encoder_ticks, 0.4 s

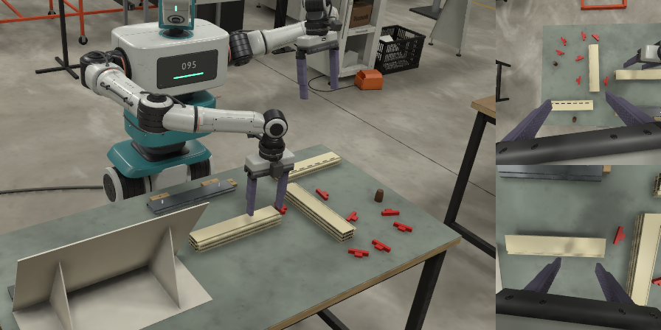R joints 89 -1 -93 62 -90 87 69, 516 40 92, 0 0 -100, 11 99 0, 82. L joints 129 69 -88 118 109 -109 59, 374 320 338, 24 3 -97, 14 -99 0, 128. Torso joints 395. Base. Camera 1542 -825 1006, -68 53 -50, 57 82 8
3064,2036,994,2748,1028,3043,2831,82,3511,2834,1043,3387,3285,809,2721,128,395,0,0,2048

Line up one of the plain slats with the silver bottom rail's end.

3059,2037,994,2785,1027,3039,2362,82,3511,2834,1043,3387,3285,809,2721,128,395,0,0,2048
